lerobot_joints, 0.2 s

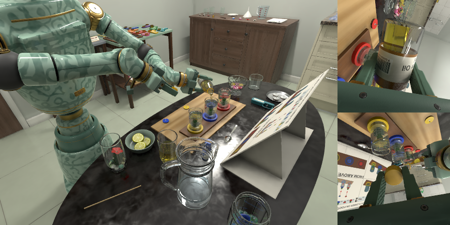R joints 97 16 -99 84 77 -42 42, 619 72 954, 47 57 -67, -77 64 0, 29. L joints 53 29 -58 81 9 -97 -147, 671 325 868, 72 61 -33, 20 27 94, 51. Torso joints 283. Base. Camera 931 -473 1300, -42 70 -58, 87 49 -5
{"right_j1.pos": 97.2, "right_j2.pos": 16.0, "right_j3.pos": -98.7, "right_j4.pos": 83.8, "right_j5.pos": 77.0, "right_j6.pos": -42.0, "right_j7.pos": 41.5, "right_grip.pos": 27, "left_j1.pos": 53.5, "left_j2.pos": 29.0, "left_j3.pos": -58.4, "left_j4.pos": 80.9, "left_j5.pos": 9.2, "left_j6.pos": -97.0, "left_j7.pos": -146.6, "left_grip.pos": 46, "t1.pos": 282.5, "forward.pos": 0.0, "left.pos": 0.0, "turn_left.pos": 0.0}

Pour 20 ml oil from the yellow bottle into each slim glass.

{"right_j1.pos": 97.2, "right_j2.pos": 16.0, "right_j3.pos": -98.7, "right_j4.pos": 83.9, "right_j5.pos": 77.0, "right_j6.pos": -42.0, "right_j7.pos": 41.5, "right_grip.pos": 0, "left_j1.pos": 52.3, "left_j2.pos": 29.5, "left_j3.pos": -58.0, "left_j4.pos": 81.0, "left_j5.pos": 7.7, "left_j6.pos": -93.8, "left_j7.pos": -142.7, "left_grip.pos": 41, "t1.pos": 282.6, "forward.pos": 0.0, "left.pos": 0.0, "turn_left.pos": 0.0}
